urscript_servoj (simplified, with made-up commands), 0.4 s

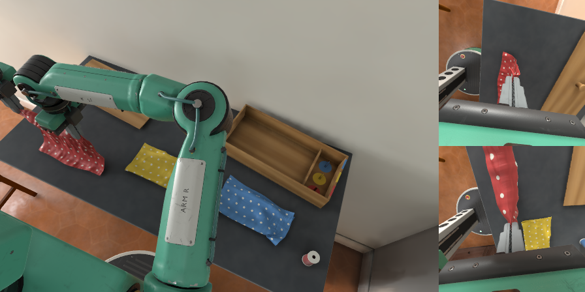R joints 112 -10 -93 89 -67 84 8, 397 213 1053, -2 0 -100, 100 0 -2, 2. L joints 106 85 -87 126 103 -105 -48, 402 423 1052, 0 0 -100, 100 -2 0, 2. Torso joints 588. Base. Camera 144 -285 1706, 49 16 -85, 38 -92 5
right: servoj([1.9576, -0.1818, -1.6149, 1.5565, -1.1665, 1.4643, 0.1409])
right: rq_move(250)
left: servoj([1.8500, 1.4809, -1.5116, 2.1970, 1.7894, -1.8314, -0.8449])
left: rq_move(250)
set_torso([0.588])
set_base([0.000, 0.000, 0.0000])

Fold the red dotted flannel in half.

right: servoj([1.8477, -0.1829, -1.7172, 1.4257, -1.2529, 1.4205, -0.0011])
right: rq_move(255)
left: servoj([1.7874, 1.3637, -1.6561, 2.0514, 1.6588, -1.6611, -0.9021])
left: rq_move(255)
set_base([0.000, 0.000, 0.0003])
